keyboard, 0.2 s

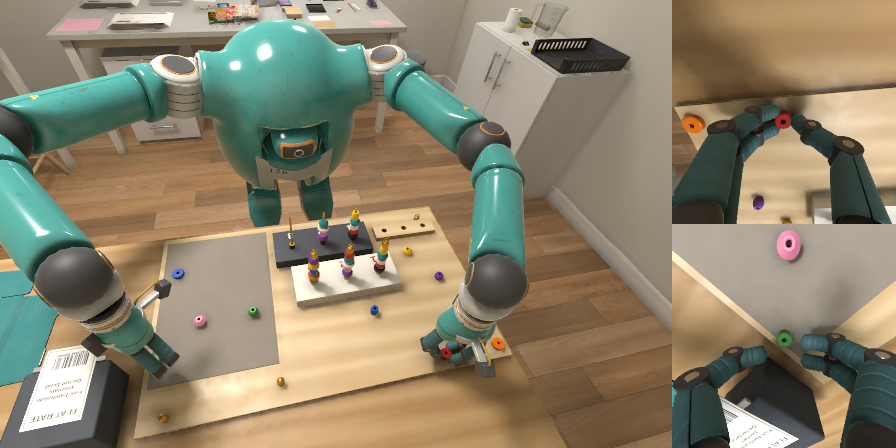R -286 577 215, 0 100 0, 86 0 -51, 33, tips 0 -26 130, 12 24 130, -12 24 131. L 230 595 238, 2 100 0, -100 2 -7, 11, tips 0 16 146, 12 -13 147, -12 -12 147. Base. Camera 622, 4 74 67, 100 -5 0

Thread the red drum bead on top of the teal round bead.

R> x1 L> r2 x11 thumb 0 -5 -1 index 0 -3 0 middle 0 4 0
